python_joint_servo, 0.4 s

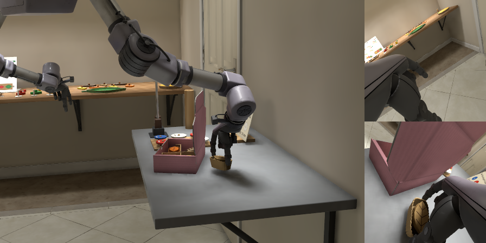R joints 4 37 65 78 -74 -95, 367 -465 836, 0 2 -100, 36 93 2, 52, tips 15 -1 124, 24 90 126, 5 43 69, -12 41 61, -27 38 55. L joints -32 29 98 -25 -48 93, 303 509 892, 18 6 -98, -54 -83 -15, 55, tips 15 1 125, 25 -94 126, 5 -44 74, -11 -40 66, -27 -38 59. Torso joints 623. Base. Camera -575 -1410 1247, 62 75 -21, 77 -64 -3
right.servo_j([0.074, 0.649, 1.128, 1.368, -1.296, -1.665])
right.gripper.move(0.052)
right.move_thumb(0.015, -0.001, 0.124)
right.move_index(0.024, 0.090, 0.126)
right.move_middle(0.005, 0.043, 0.069)
right.move_ring(-0.012, 0.041, 0.061)
right.move_little(-0.027, 0.038, 0.055)
left.servo_j([-0.559, 0.506, 1.718, -0.440, -0.833, 1.631])
left.gripper.move(0.055)
left.move_thumb(0.015, 0.001, 0.125)
left.move_index(0.025, -0.094, 0.126)
left.move_middle(0.005, -0.044, 0.074)
left.move_ring(-0.011, -0.040, 0.066)
left.move_little(-0.027, -0.038, 0.059)
torso.move(0.623)
base.move(0.000, 0.000, 0.000)

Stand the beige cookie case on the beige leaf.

right.servo_j([-0.003, 0.722, 1.297, 1.424, -1.296, -1.549])
right.gripper.move(0.037)
right.move_thumb(0.016, 0.004, 0.125)
right.move_index(0.024, 0.085, 0.126)
right.move_ring(-0.011, 0.041, 0.062)
right.move_little(-0.027, 0.039, 0.055)
left.move_index(0.025, -0.093, 0.126)
left.move_ring(-0.011, -0.040, 0.065)
left.move_little(-0.027, -0.038, 0.060)
